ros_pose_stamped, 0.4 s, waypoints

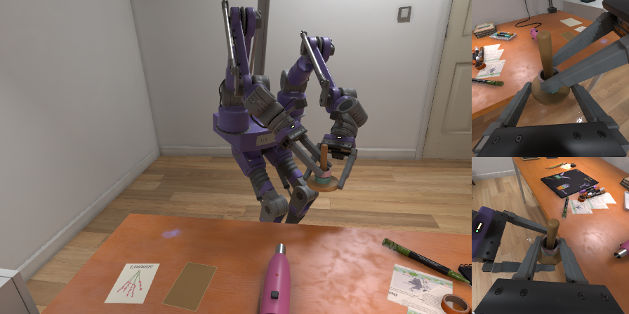R 598 -355 119, 74 22 -63, 28 -96 -1, 36. L 599 -351 84, 31 -81 -51, -94 -35 0, 79. Camera 1058 -891 464, -78 48 -40, 55 83 -7
right_pose: {position: {x: 0.5980, y: -0.3549, z: 0.1185}, orientation: {x: -0.894, y: -0.126, z: -0.426, w: 0.064}}
right_gripper: {position: 0.0364}
left_pose: {position: {x: 0.5993, y: -0.3515, z: 0.0844}, orientation: {x: 0.714, y: -0.493, z: 0.409, w: 0.282}}
left_gripper: {position: 0.0786}

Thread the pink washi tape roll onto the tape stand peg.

right_pose: {position: {x: 0.5980, y: -0.3549, z: 0.1185}, orientation: {x: -0.894, y: -0.126, z: -0.426, w: 0.063}}
right_gripper: {position: 0.0494}
left_pose: {position: {x: 0.5992, y: -0.3515, z: 0.0846}, orientation: {x: 0.714, y: -0.493, z: 0.410, w: 0.282}}
left_gripper: {position: 0.0690}
